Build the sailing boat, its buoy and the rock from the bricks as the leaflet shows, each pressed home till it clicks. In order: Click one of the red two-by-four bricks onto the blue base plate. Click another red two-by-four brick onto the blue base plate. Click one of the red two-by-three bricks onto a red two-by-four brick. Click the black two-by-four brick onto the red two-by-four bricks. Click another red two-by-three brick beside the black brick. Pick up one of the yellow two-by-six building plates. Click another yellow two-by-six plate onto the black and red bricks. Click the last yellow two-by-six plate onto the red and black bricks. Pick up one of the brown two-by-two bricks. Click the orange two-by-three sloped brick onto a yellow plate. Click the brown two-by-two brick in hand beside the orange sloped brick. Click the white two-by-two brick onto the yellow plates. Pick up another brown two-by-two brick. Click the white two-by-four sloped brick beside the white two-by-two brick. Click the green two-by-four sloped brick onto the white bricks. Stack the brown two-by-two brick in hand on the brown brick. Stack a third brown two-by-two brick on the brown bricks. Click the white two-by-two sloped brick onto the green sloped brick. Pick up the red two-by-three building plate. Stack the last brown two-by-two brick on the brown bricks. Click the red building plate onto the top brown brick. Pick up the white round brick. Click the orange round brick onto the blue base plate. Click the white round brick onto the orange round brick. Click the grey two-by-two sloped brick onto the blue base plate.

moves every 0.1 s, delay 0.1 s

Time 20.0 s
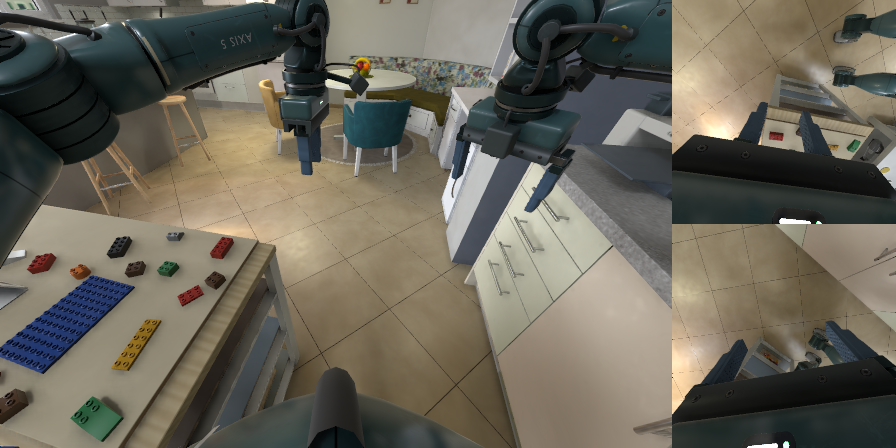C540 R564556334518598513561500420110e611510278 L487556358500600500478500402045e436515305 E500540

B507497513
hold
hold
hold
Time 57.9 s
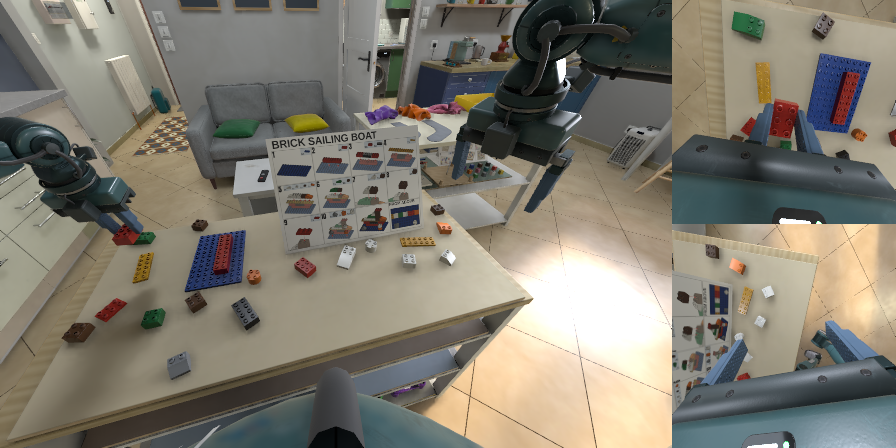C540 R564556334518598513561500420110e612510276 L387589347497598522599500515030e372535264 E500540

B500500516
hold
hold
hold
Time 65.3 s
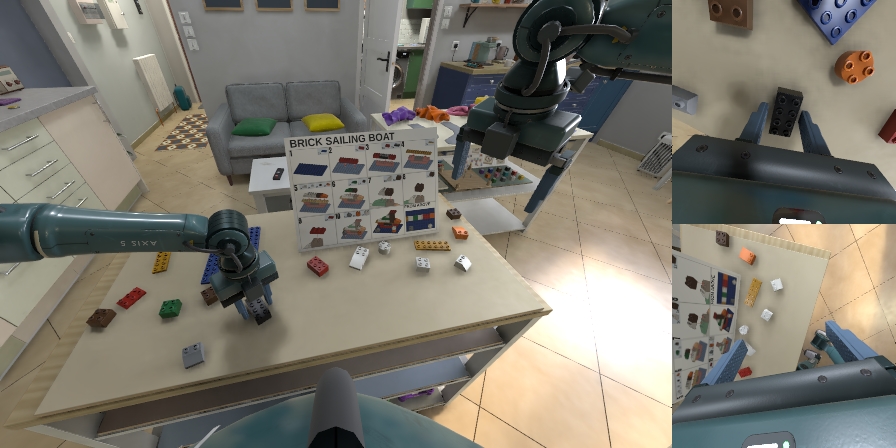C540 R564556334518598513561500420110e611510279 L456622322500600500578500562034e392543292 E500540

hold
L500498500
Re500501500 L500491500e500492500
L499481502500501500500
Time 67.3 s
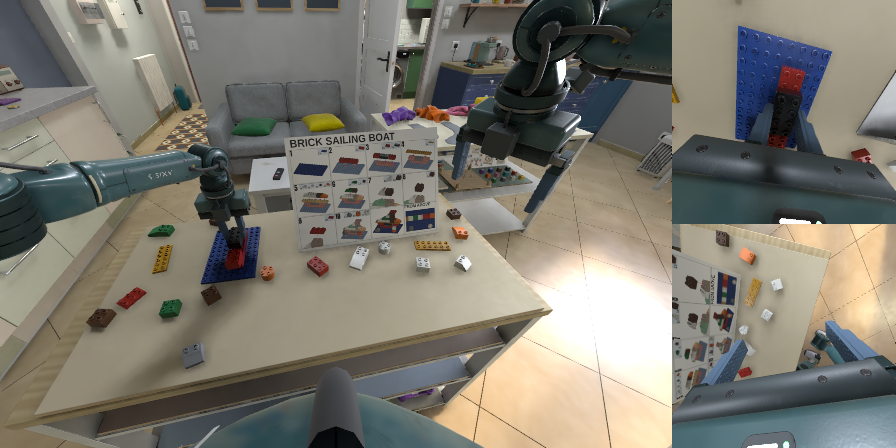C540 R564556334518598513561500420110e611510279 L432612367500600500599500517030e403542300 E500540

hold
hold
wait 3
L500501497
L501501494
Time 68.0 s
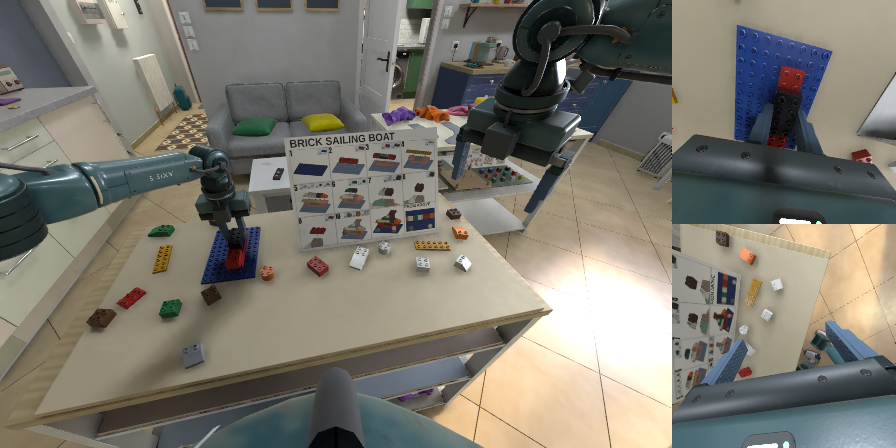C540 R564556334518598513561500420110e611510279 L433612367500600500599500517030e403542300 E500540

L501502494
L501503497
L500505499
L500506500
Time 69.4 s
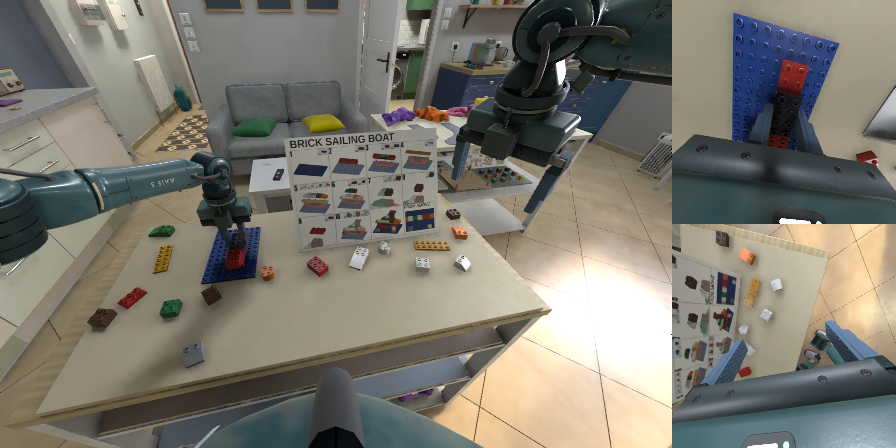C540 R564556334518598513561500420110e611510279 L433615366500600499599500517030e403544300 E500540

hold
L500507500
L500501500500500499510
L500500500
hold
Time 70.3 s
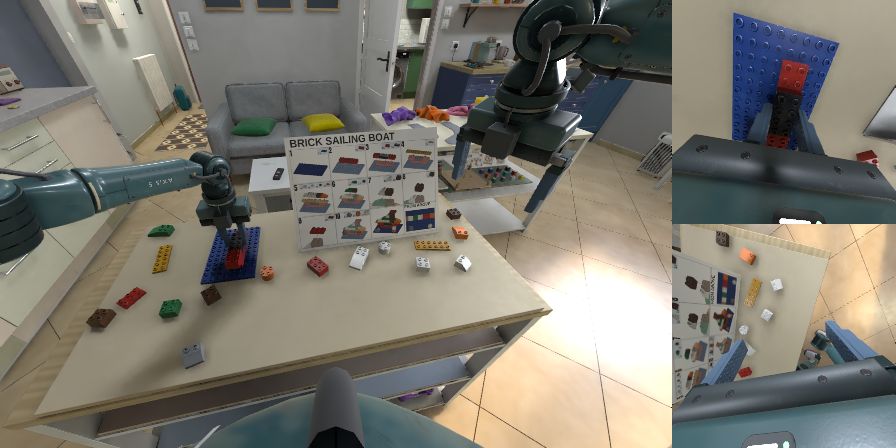C540 R564556334518598513561500420110e611510279 L433615365500600500599500517037e402543299 E500540

hold
R500502501500500500460 L500499500
R501508505500501500460 L500493500
R503516510499503501460 L502486500
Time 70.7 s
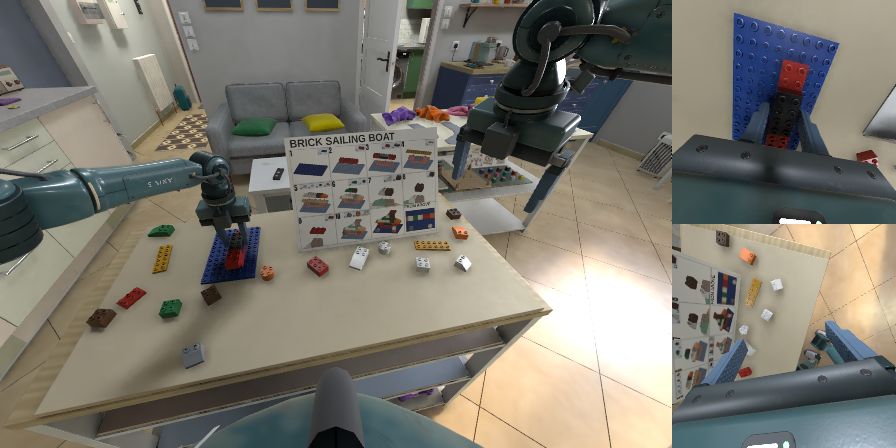C540 R564557335518598513560500420100e611510279 L433615365500600500599500517040e402543299 E500540

R505529518498508502460 L508482498500497500500
R507539524498513504460 L517481496500494500505
R507544527498516505467 L527481493500490500500
R507545528498517505500 L535481490500485500500
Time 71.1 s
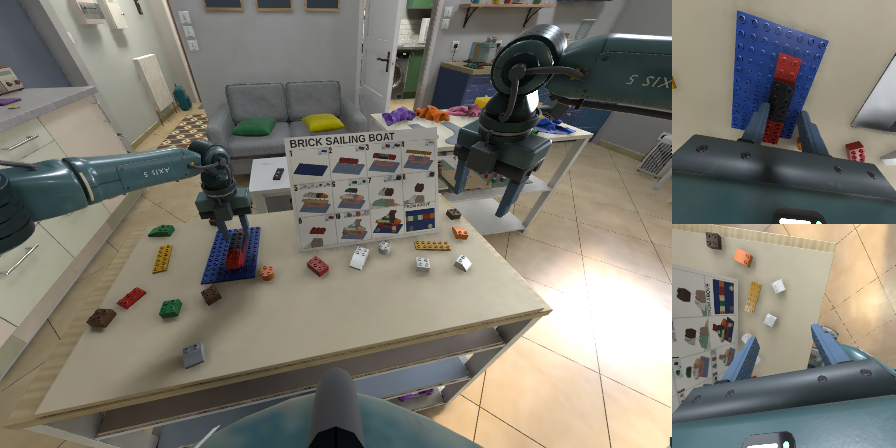C540 R566568342516598509551500414069e610515283 L436608364500600500598500521040e402540299 E500540

R507544528498517505500e489516517 L539484489499483500500
R507544528498517505500e488518517 L541488489499483500500
R506544529499517505500 L544493488500484500500
R505545529499517506500 L546498487500485500500
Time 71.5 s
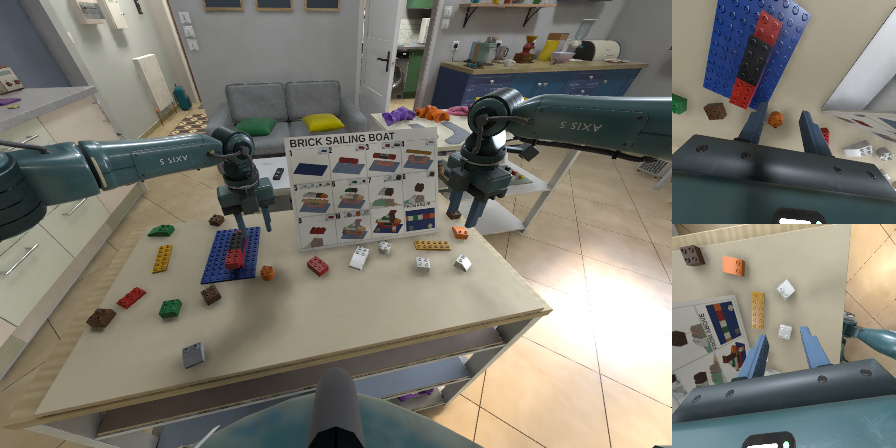C540 R569587354510600502527499404045e606523291 L453600360500600500590500544045e407536301 E500540

R502544530500517506500 L547506487500486500500
R499541530500516505500 L546513487500487500500e528500511
R497533526501510503500 L545519487500487500500e529503510
R496523519501504502500 L541521489500487500500e528510509
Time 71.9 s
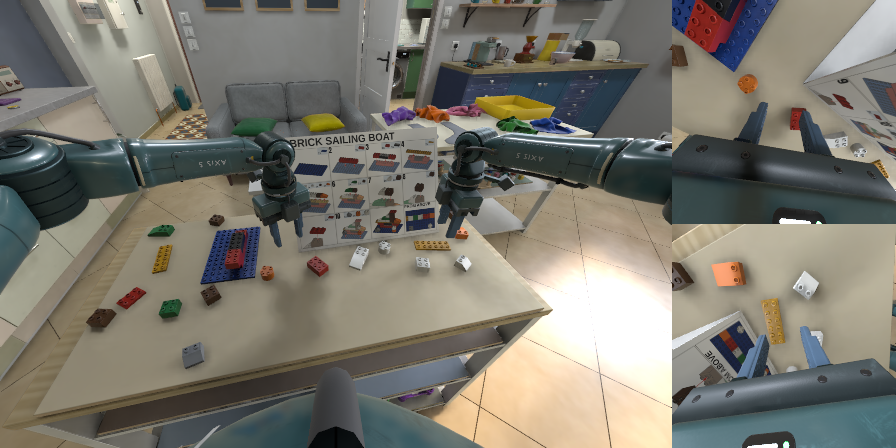C540 R570609368501600499500499400045e595537301 L476604353500600500577500564045e421535307 E500540

R497513511 L532521491500490500500e524511507
R499507504 L522520494500495500500
R500503501 L511514497500498500500
L503508498
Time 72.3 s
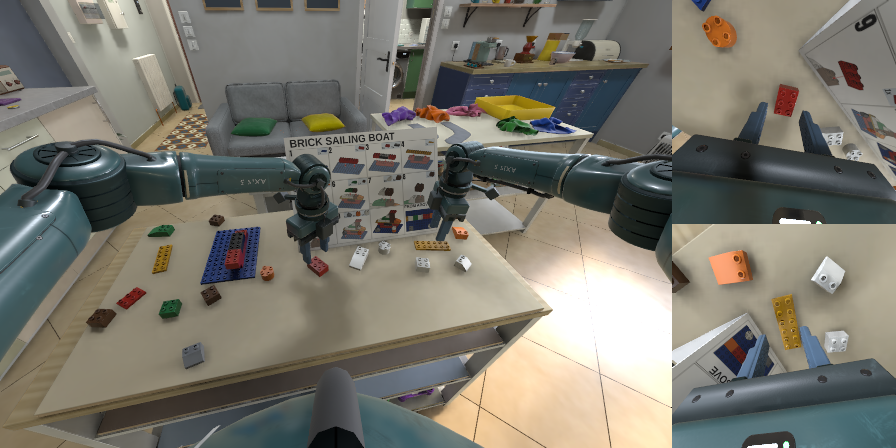C540 R569614372500600499499499400045e592540303 L488612350500600500569500573045e428539309 E500540

hold
L499501500
hold
hold
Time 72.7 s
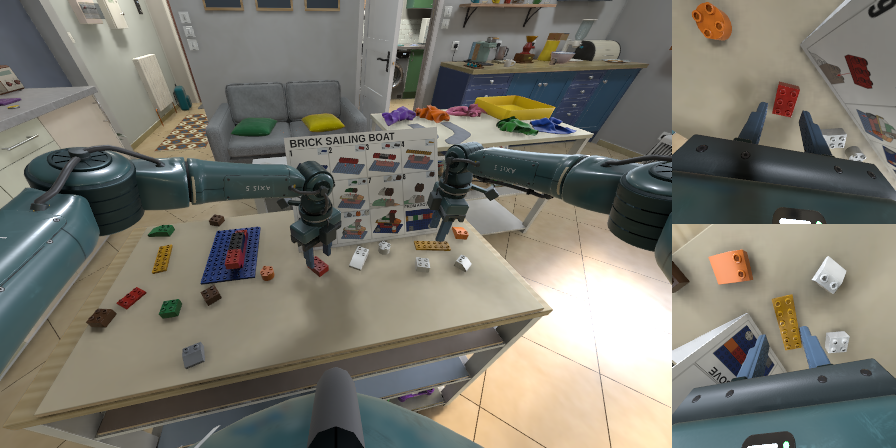C540 R569614372500600499499499400045e592540303 L489614350500600500568500573045e429540309 E500540

hold
L501510500500501499500
L501519499
L500519499500501500500
L500513500
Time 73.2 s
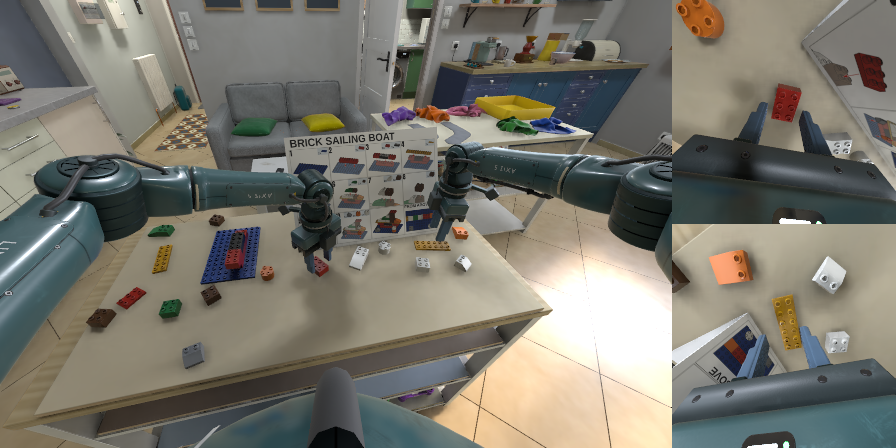C540 R569614372500600499499499400045e592540303 L489620350500600500569500572045e429543309 E500540

L500507500
L500502500
hold
L500500500500500500460
L500500500500500500460
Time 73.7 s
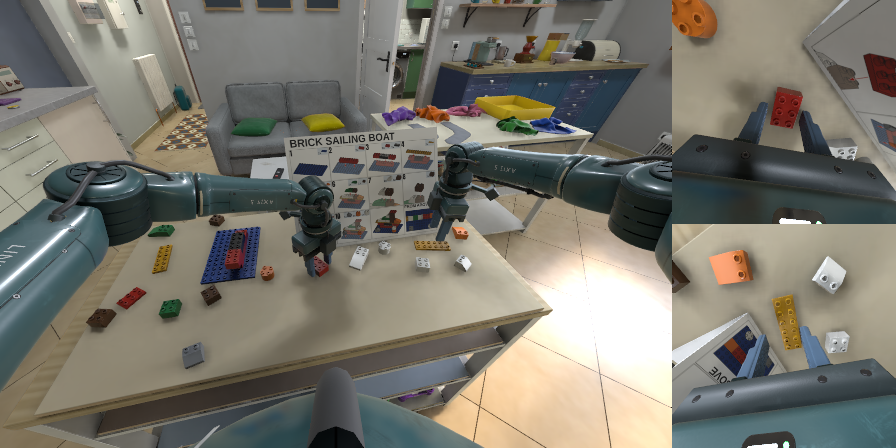C540 R569614372500600499499499400045e592540303 L489622350500600500569500572045e430545309 E500540

L500500500500500500460
L500500500500500500466
hold
hold
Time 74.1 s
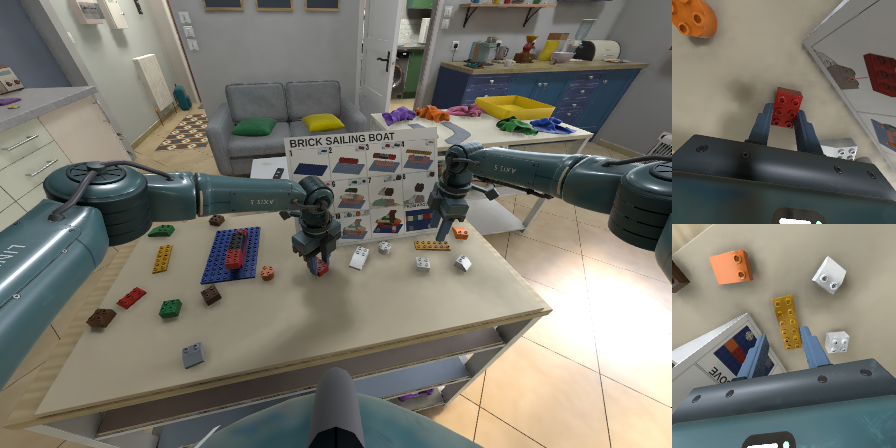C540 R569614372500600499499499400045e592540303 L489622350500600500569500572030e430545309 E500540

L500499500
L500494500
L498488500
L489484500500501500500
L477484501499503500500
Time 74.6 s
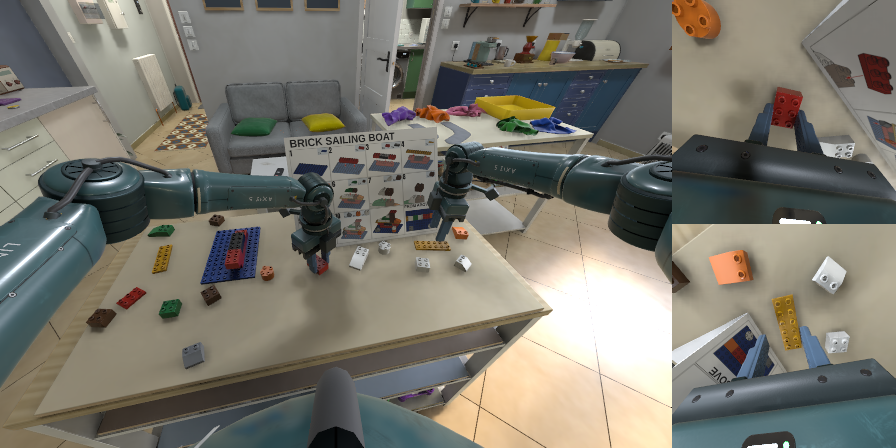C540 R569614372500600499499499400045e592540303 L489619350500600500570500572030e429543309 E500540

L465486502499505500500
L455487503500507500500
L452488504500508500500
L452489507500509500500
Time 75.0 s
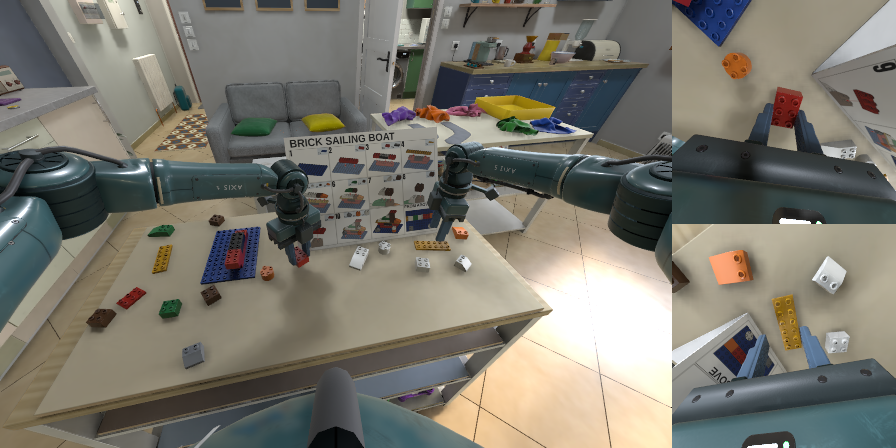C540 R569614372500600499499499400045e592540303 L474613350500600500575500567030e417539306 E500540

L453490513500512500500
L455489519500515500500
L458488526500516500500
L462489531500516500500
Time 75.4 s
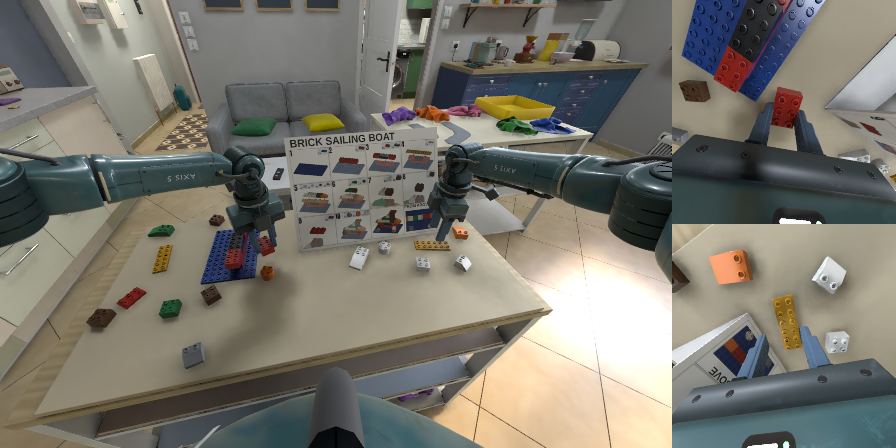C540 R569614372500600499499499400045e592540303 L451607357501600500587500550030e404538300 E500540

L465490535501517501500
L469492537501517501500
L473500535501515500500
L478509529501512500500
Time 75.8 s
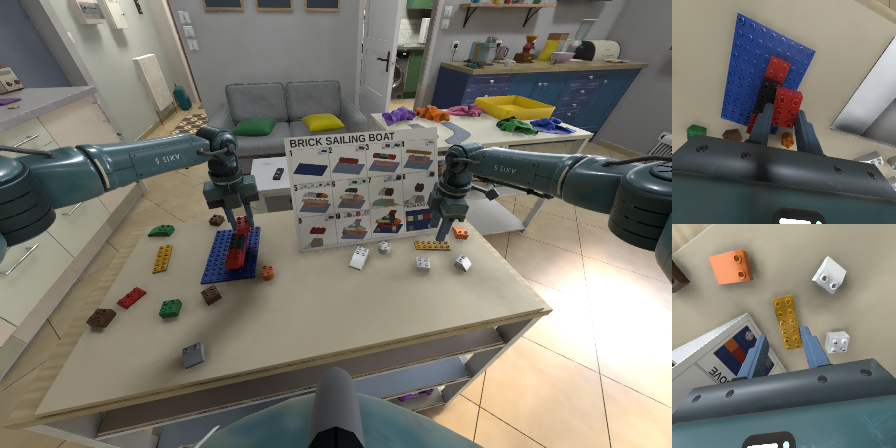C540 R569614372500600499499499400045e592540303 L436603372501600499596500527030e410540303 E500540

L485518518501508501500
L493524509501505501500
L498519503
L500510501
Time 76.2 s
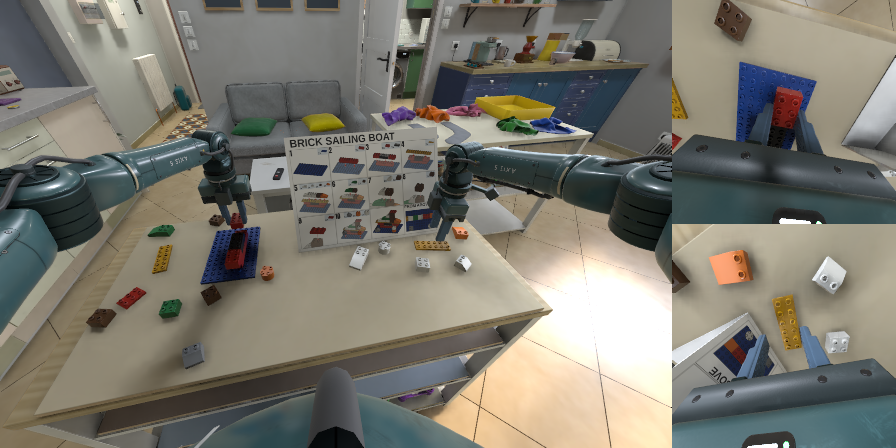C540 R569614372500600499499499400045e592540303 L431610378500600500599500517030e416544306 E500540

L501504500
hold
L500500500
hold
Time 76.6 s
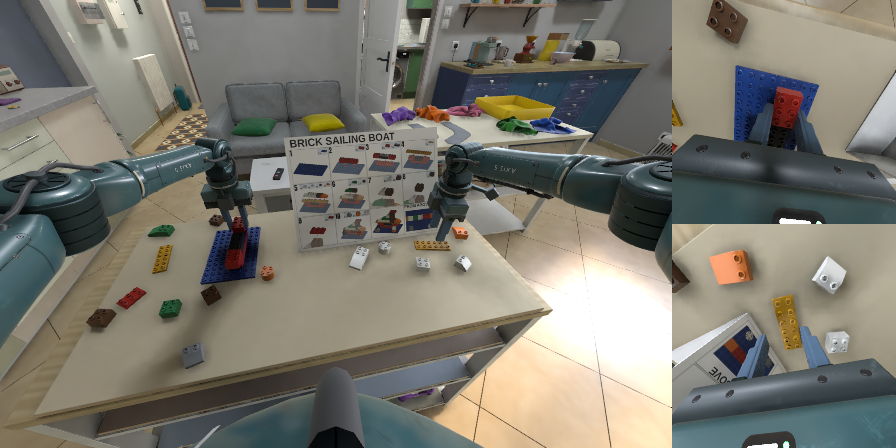C540 R569614372500600499499499400045e592540303 L430613378500600500599500517030e416546306 E500540

L500500500
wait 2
L501501497
L501502493
L500503494
L500503497
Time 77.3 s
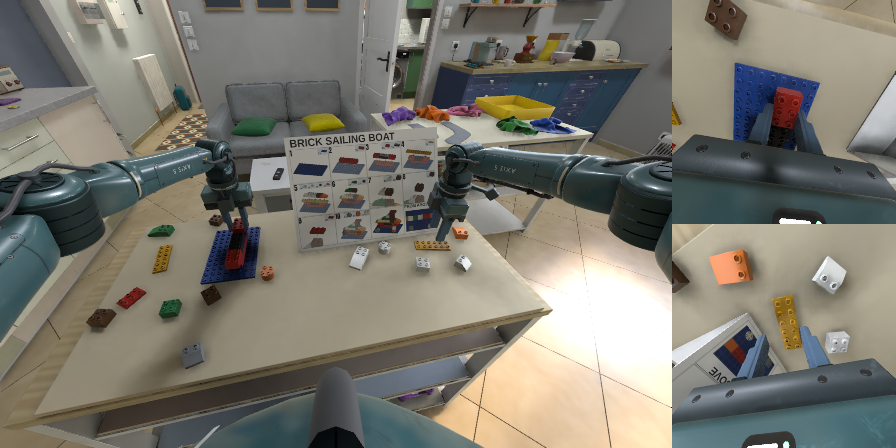C540 R569614372500600499499499400045e592540303 L431613377500600500599500517030e414546305 E500540

L501505499
L500506499
hold
hold
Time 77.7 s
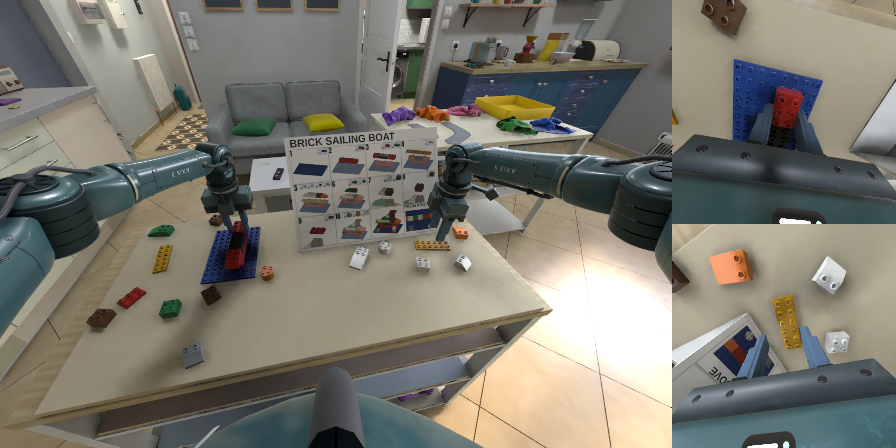C540 R569614372500600499499499400045e592540303 L431615376500600500599500517030e413546305 E500540

L500503500499500500500
hold
hold
L500508500
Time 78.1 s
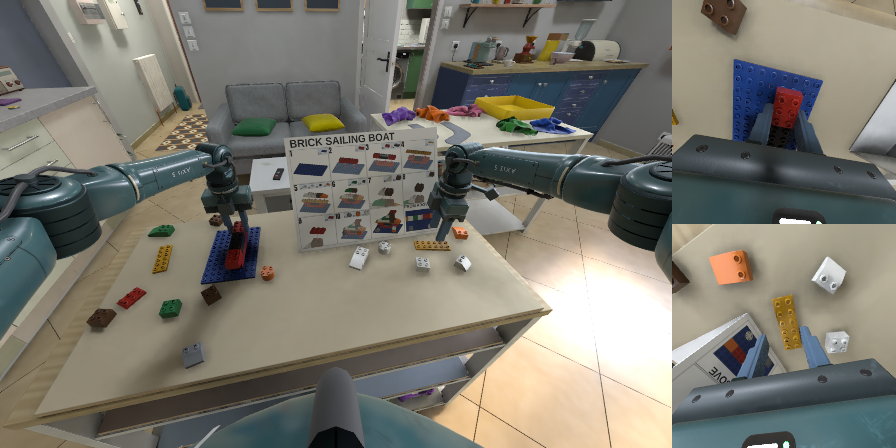C540 R569614372500600499499499400045e592540303 L431615377500600500599500517030e414546305 E500540

L500513500
L500512500
hold
hold
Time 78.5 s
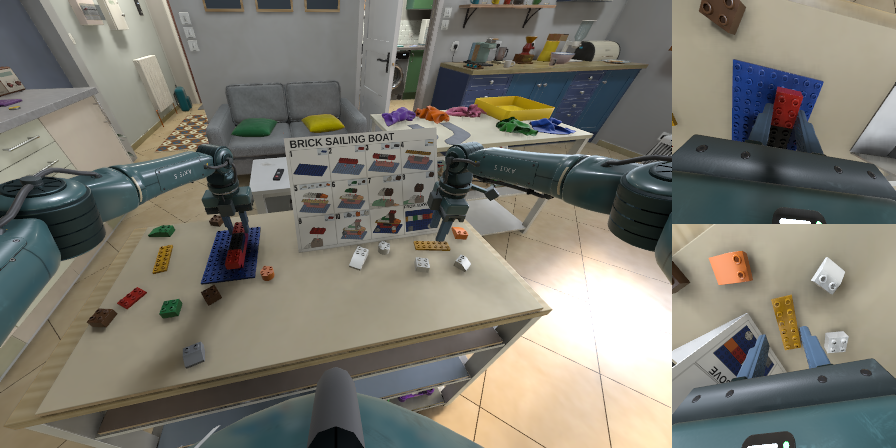C540 R569614372500600500499500400045e592541303 L431615377500600500599500517030e414547306 E500540

R501508497500501499500
R503515494
R502520496
R500521499 L500510500
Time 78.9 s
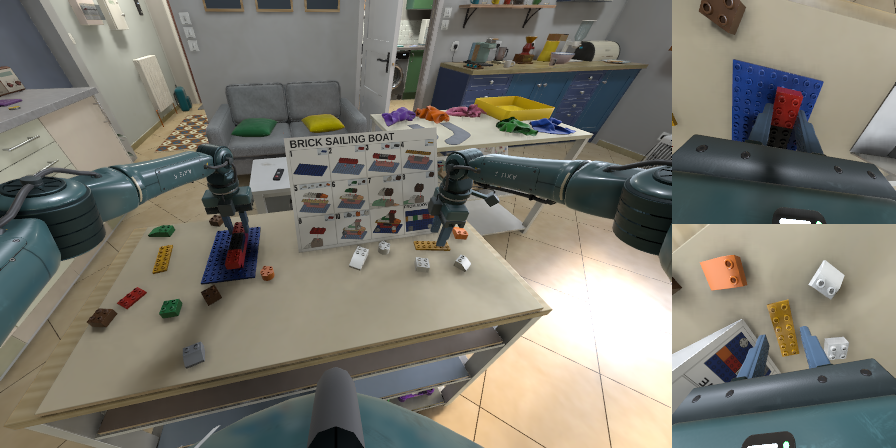C540 R570619370501600500498500400045e593542303 L431615377500600500599500517030e414547306 E500540

R499517501 L500505500
R500511501500500500460 L500501500500500500510
R500505501500500500460 L500500500
R500501501500500500460
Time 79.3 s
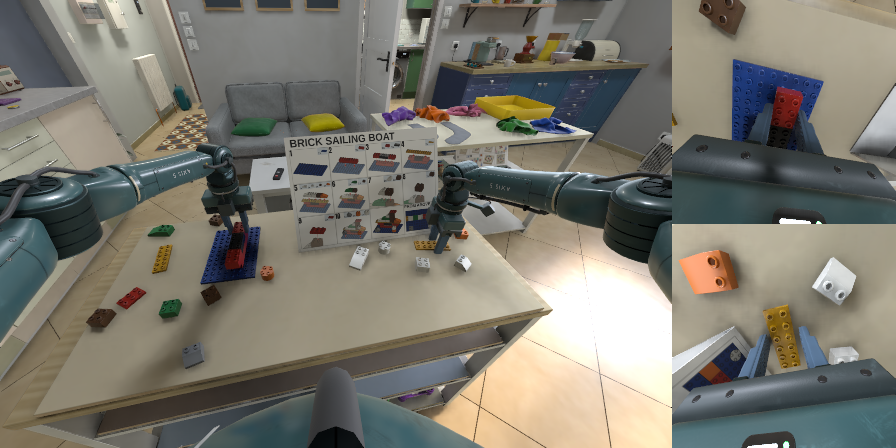C540 R570624369501600500498500400038e593545302 L431615376500600500599500517036e414547305 E500540

R499500500500500500467
hold
hold
R501499500 L500498500
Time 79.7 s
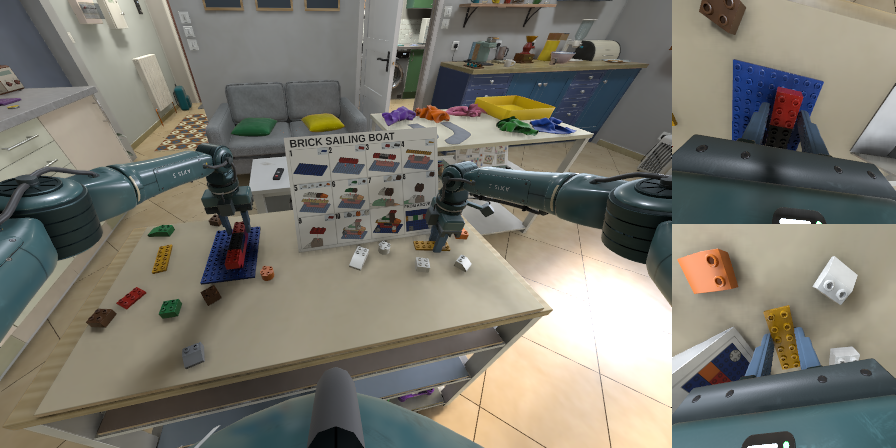C540 R570625370501600500498500400030e592545302 L431615376500600500599500517040e414547305 E500540

R501492500 L500492500
R498484499500499500500 L499483499
R490479493500496500500 L493476497500499500500
R481477485500491500500 L485474494500497500505
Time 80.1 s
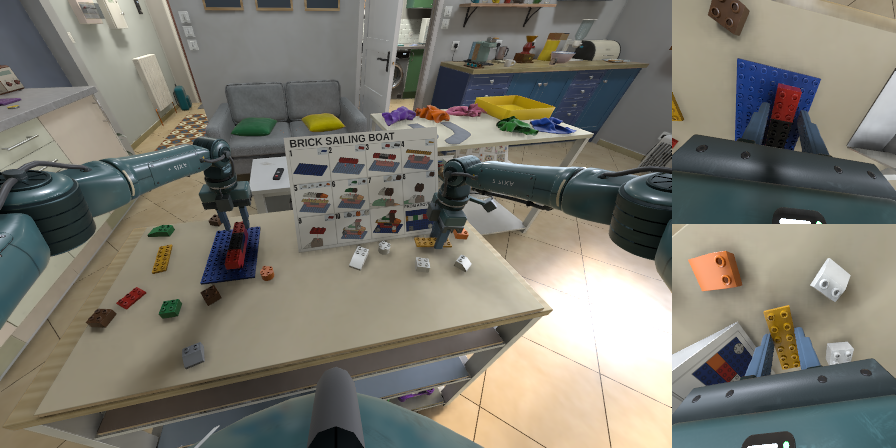C540 R568619368501600500500500400030e594542302 L430609376500600500599500517040e411543304 E500540

R476478481500481500500 L473481489500496500500
R474481480500473500500 L462491484500496500500e469491483
R475485481500469500500e503487497 L455501481499495500500e468495480
R477487483500468500500e501488498 L454506481500495499500e469499479
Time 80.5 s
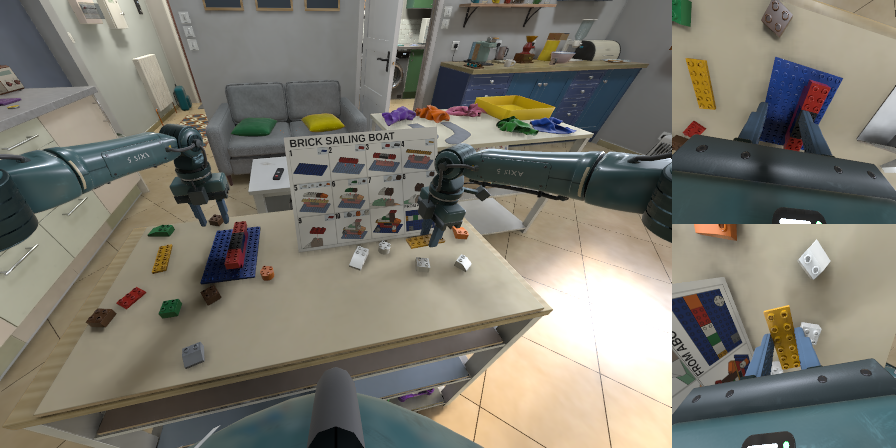C540 R557610360501600501537500407030e597535299 L415603369500600500597500524045e399539297 E500540

R479488484500468500500 L454509481500495500500
R479488484500468500500 L454509480500495500500
R479488484500468500500 L455510480500495500500
R479487484499468500500 L456511482500495500500
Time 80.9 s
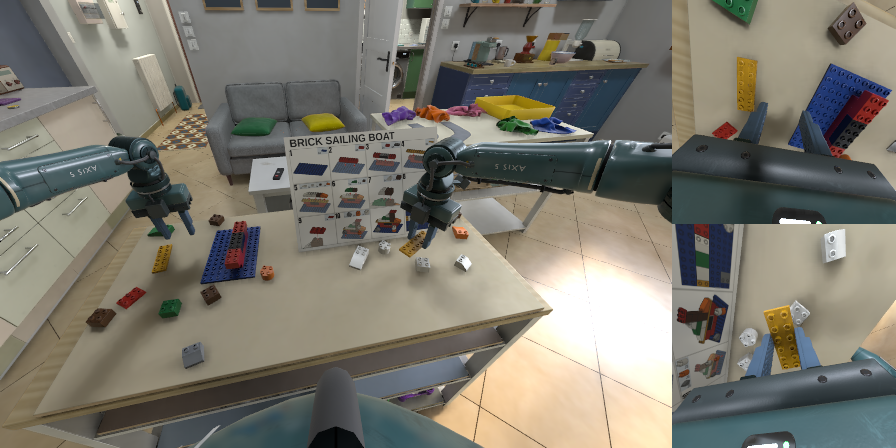C540 R549605354501600501572500431030e597532299 L397607362500600500595500530045e390540290 E500540

R479487484499468500500 L466513486
R479488485500470501500 L477513491
R483490487500479500500 L489510496
R487493490500488500500 L497507498500499500500
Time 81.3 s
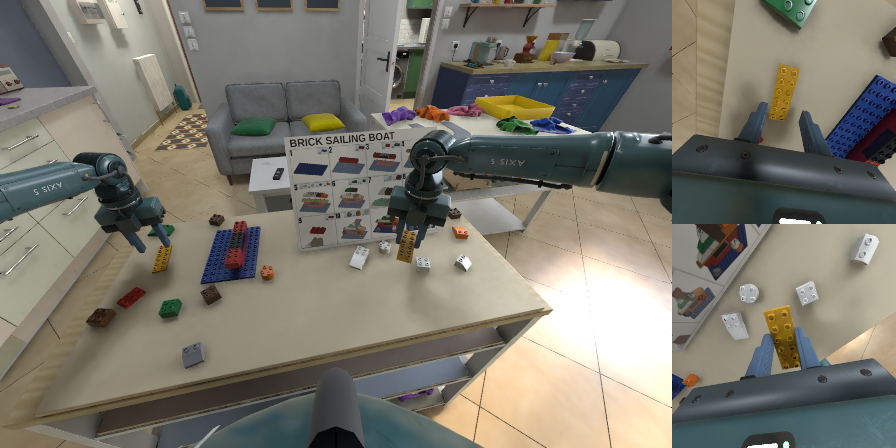C540 R539599347500600501596500472030e596530299 L384613356500600500594500533045e383543283 E500540

R492496495
R498499498500499500500 L500501500
R500500500
hold
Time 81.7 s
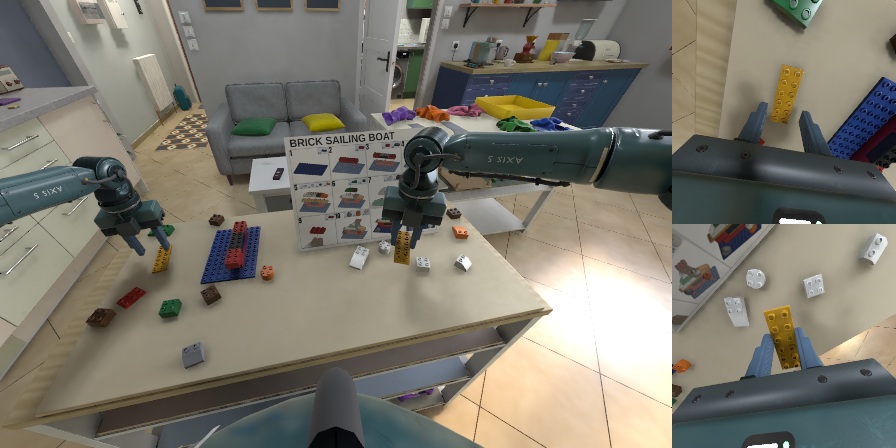C540 R537598345500600501597500477030e596529299 L383613356500600500594500534045e383543283 E500540

hold
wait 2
L500513500500501500500
L500525499
L500525499499501500500
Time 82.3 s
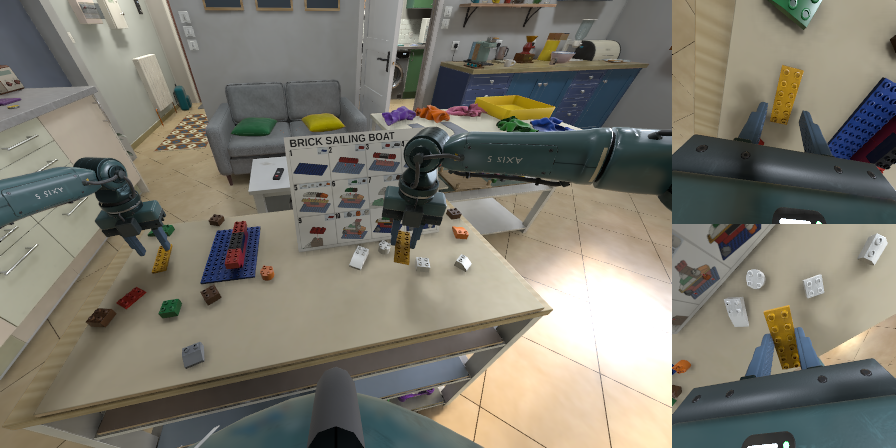C540 R537598345500600501597500476030e596529300 L383615356500600500594500534045e384544283 E500540

L500516500
L501508500
hold
hold
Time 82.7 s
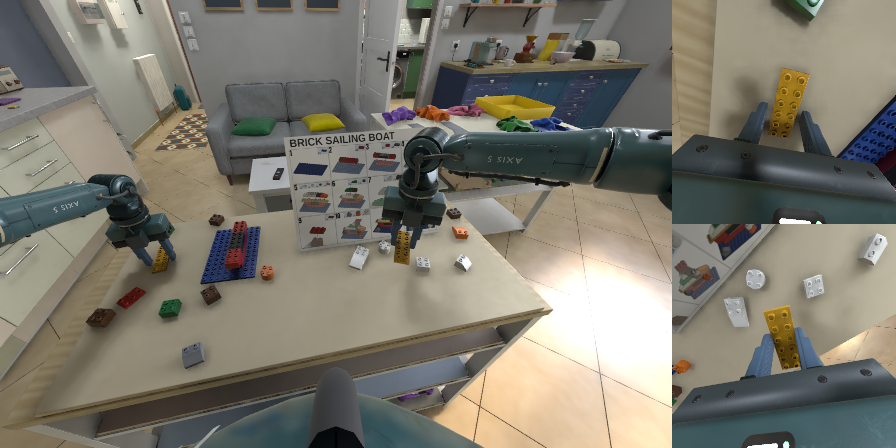C540 R537598345500600501597500476030e596529299 L384623356500600499594500533045e385547284 E500540

L499500500501500500460
L499500500501500500460
L500500500500500500460
L501500500500500500465
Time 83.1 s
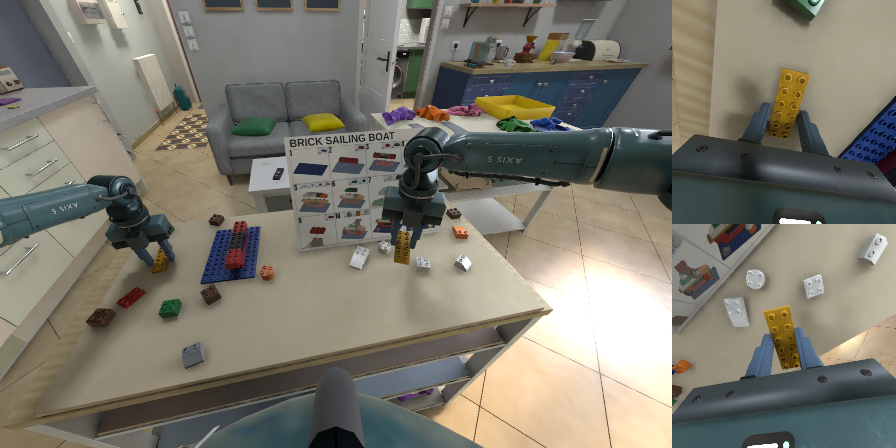C540 R537598345500600501597500476030e596529299 L383623356500600500594500533032e385547284 E500540

hold
hold
L499498500
L500492501
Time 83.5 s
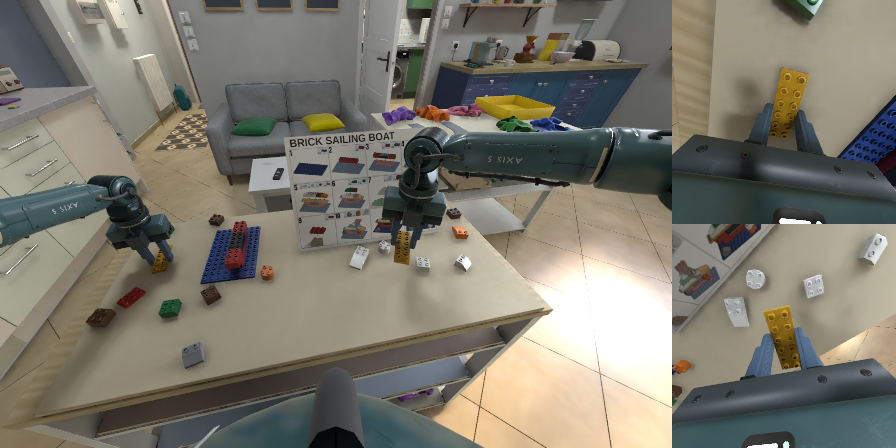C540 R537598345500600501597500476030e596529299 L384623356500600500595500533031e384547284 E500540

L502483501
L508474503499502500500
L517470506499503500500
L530474512500504500500
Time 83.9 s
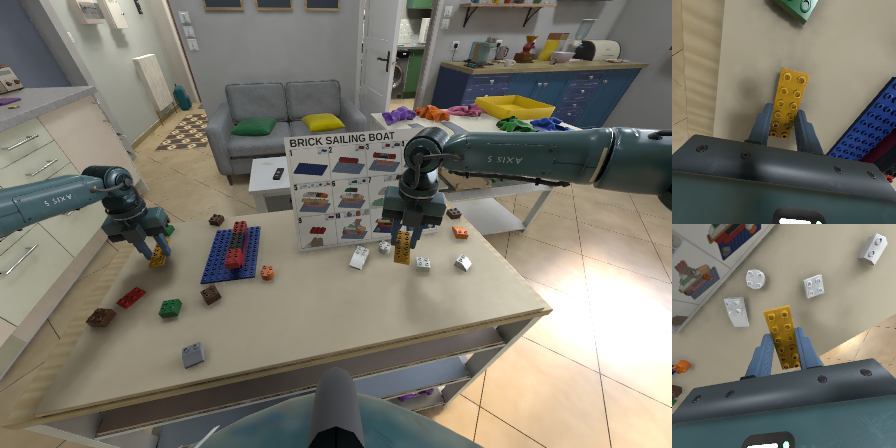C540 R537598345500600501597500476030e596529299 L386615357500600500595500531031e385543284 E500540

L540482515500504500500
L546489517500504500500
L547494518500505500500e524494521
L547496519500505500500
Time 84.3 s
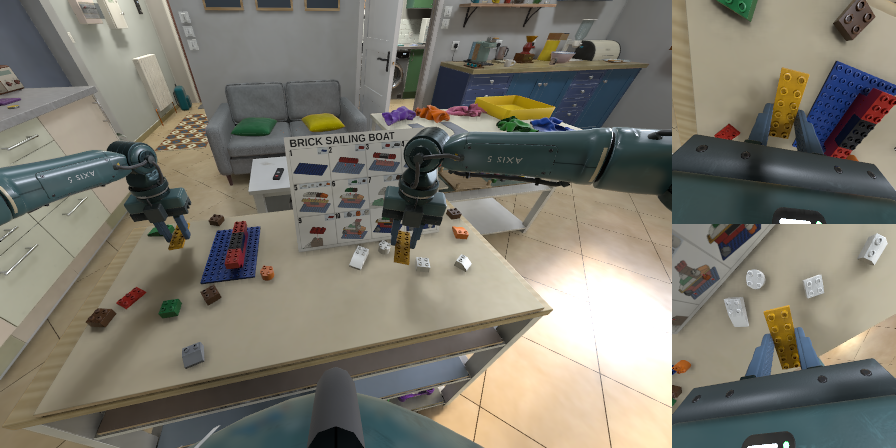C540 R537598345500600501597500476030e596529299 L401608363500600500597500526031e390541290 E500540

L547495518500505500500
L545497517500505500500
L542499516501504500500
L531504512
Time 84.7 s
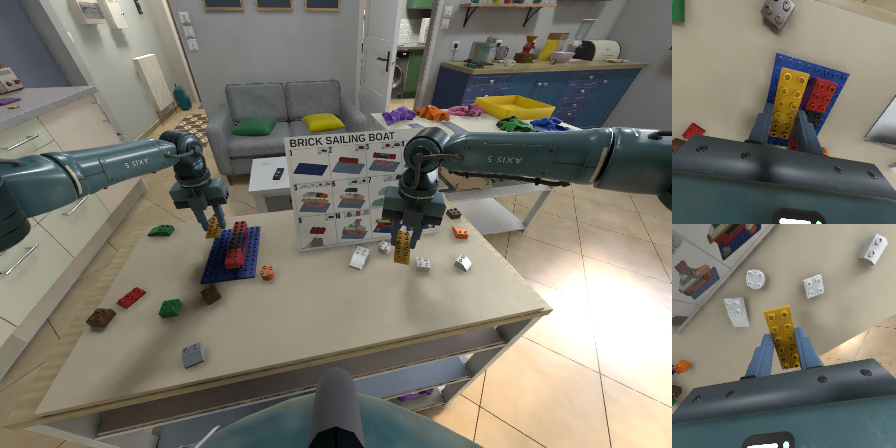C540 R537598345500600501597500476030e596529299 L422606371500600499598500518031e403540299 E500540

L518508507500501500500
L508509503
L503507501
hold
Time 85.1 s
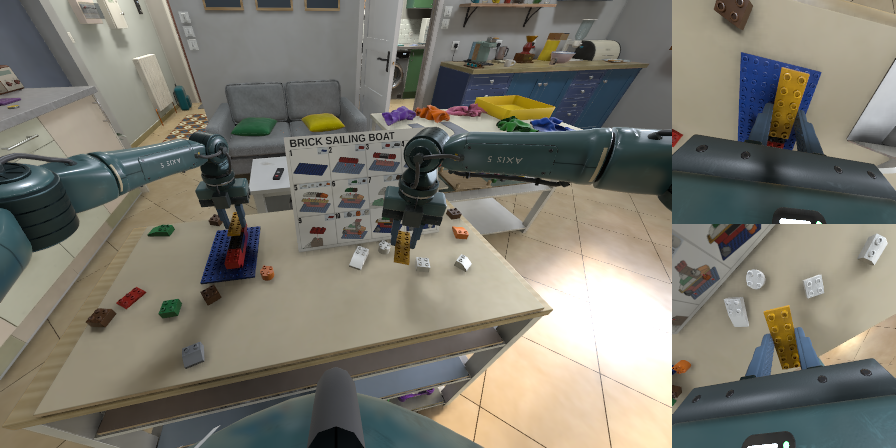C540 R537598345500600501597500476030e596529299 L431609374500600499599500516031e410542303 E500540

hold
L499500500
hold
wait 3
L500502500
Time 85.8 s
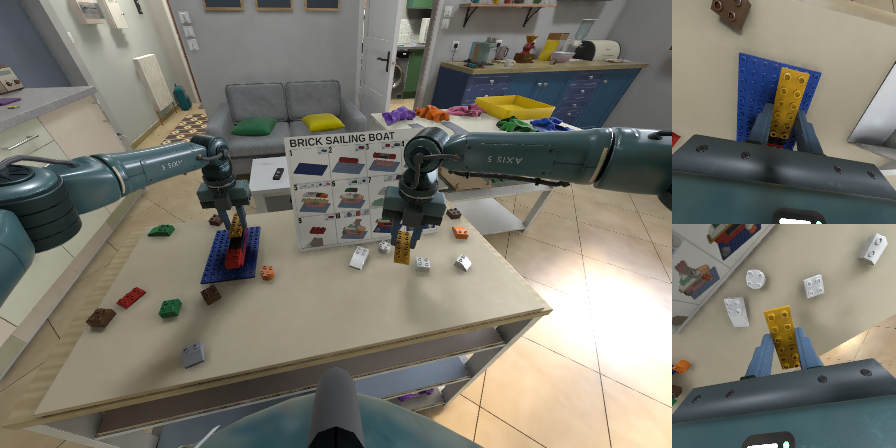C540 R537598345500600501597500476030e596529299 L431610374500600500599500516031e411542303 E500540

L500505499
L500506499500499500500
L500506500
hold
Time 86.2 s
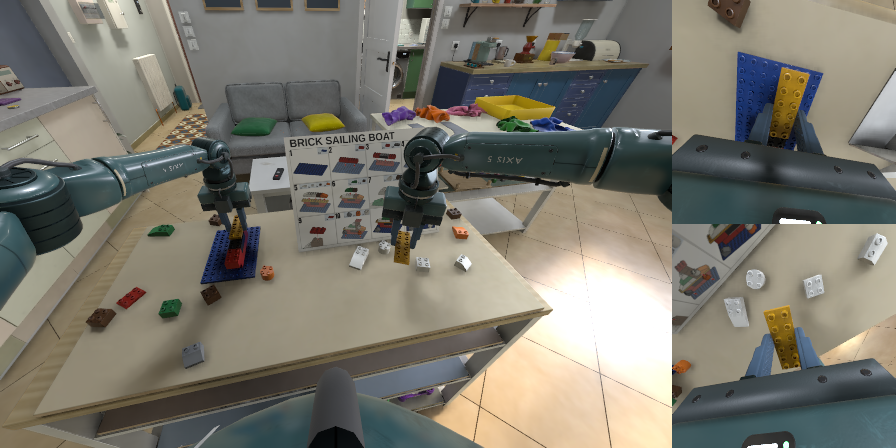C540 R537598345500600501597500476030e596529299 L431611374500600500599500517031e410543303 E500540

L500503500
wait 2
L500508500
L500512500
L500515500
L500518500500500500500
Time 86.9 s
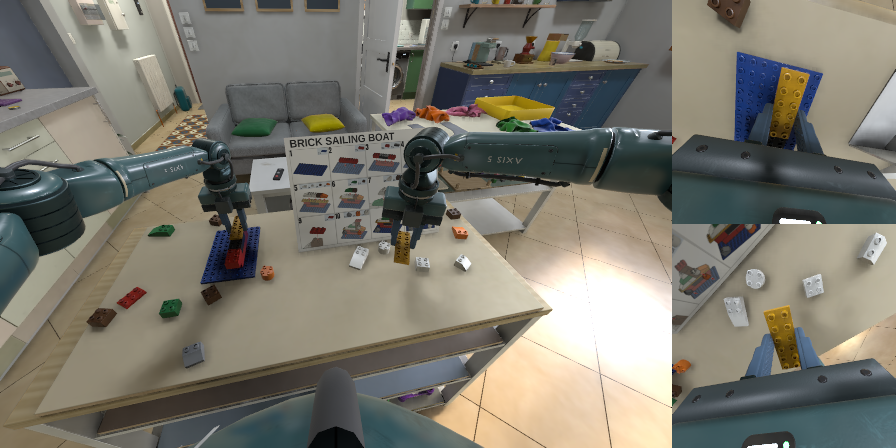C540 R537598345500600501597500476030e595529300 L431612375500600500599500517031e411544304 E500540

hold
hold
hold
L500508500
L500501500500500500510
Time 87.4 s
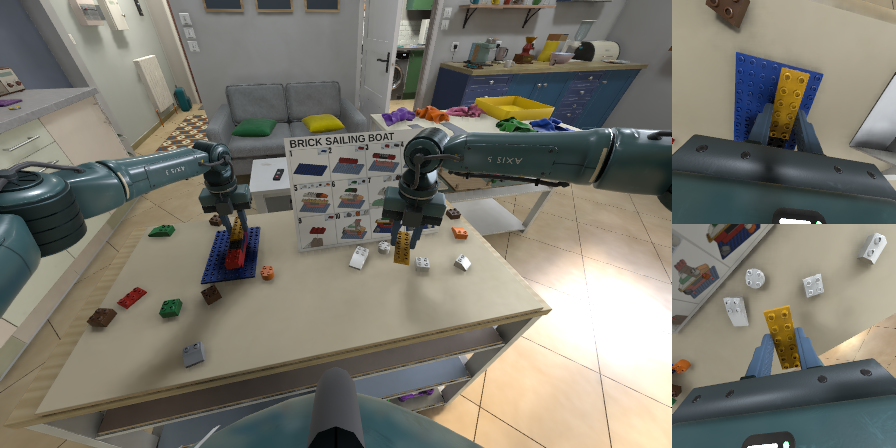C540 R537598346500600501597500476030e595529300 L431612375500600500599500517031e411544304 E500540

L500500500
hold
hold
L501498500
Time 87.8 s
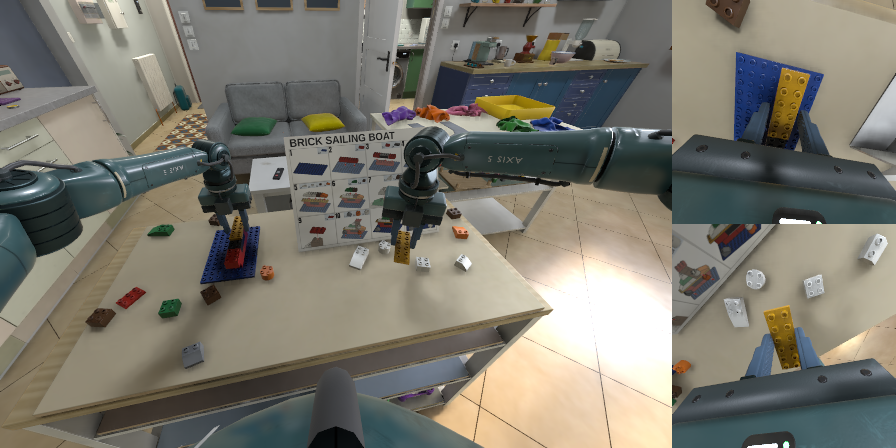C540 R537598345500600501597500476030e596529299 L431612374500600500599500517041e410544303 E500540

L500491500
L500483500500502500500
L501479497500508500500
L502479494499514500505
